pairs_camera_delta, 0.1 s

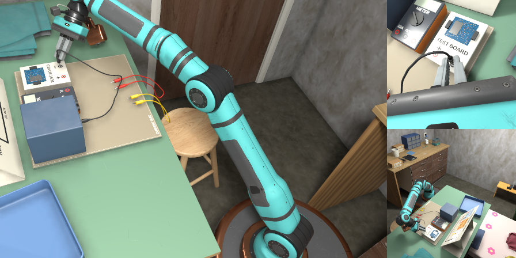R -458 -254 1294, -40 91 13, -89 -42 18, 10. Camera 986, 14 -62 -77

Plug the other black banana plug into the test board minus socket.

position x=+1 y=+1 z=+1 grip=-10
